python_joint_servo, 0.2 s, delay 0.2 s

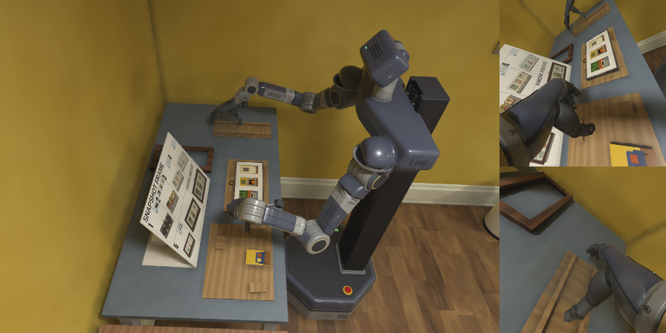R joints 63 51 -61 79 48 -67 1, 572 -380 844, 0 6 -100, 100 0 0, 96, tips 15 -24 116, 21 118 117, 4 118 118, -13 119 115, -28 114 95. L joints 31 39 -14 91 53 -115 -60, 474 242 903, 0 0 -100, -36 93 -1, 39, tips 15 -10 125, 15 -84 126, 6 -44 74, -10 -41 66, -22 -39 59. Torso joints 536. Base. Camera 480 993 1951, -2 -70 -72, -100 -2 4
right.servo_j([1.093, 0.895, -1.066, 1.378, 0.835, -1.175, 0.016])
right.gripper.move(0.096)
right.move_thumb(0.015, -0.024, 0.116)
right.move_index(0.021, 0.118, 0.117)
right.move_middle(0.004, 0.118, 0.118)
right.move_ring(-0.013, 0.119, 0.115)
right.move_little(-0.028, 0.114, 0.095)
left.servo_j([0.548, 0.676, -0.238, 1.580, 0.918, -2.013, -1.051])
left.gripper.move(0.039)
left.move_thumb(0.015, -0.010, 0.125)
left.move_index(0.015, -0.084, 0.126)
left.move_middle(0.006, -0.044, 0.074)
left.move_ring(-0.010, -0.041, 0.066)
left.move_little(-0.022, -0.039, 0.059)
torso.move(0.536)
base.move(0.000, 0.000, 0.000)

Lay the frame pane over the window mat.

right.servo_j([1.093, 0.853, -1.087, 1.341, 0.813, -1.115, -0.010])
right.move_thumb(0.015, -0.025, 0.116)
right.move_little(-0.028, 0.115, 0.094)
left.move_little(-0.021, -0.039, 0.059)
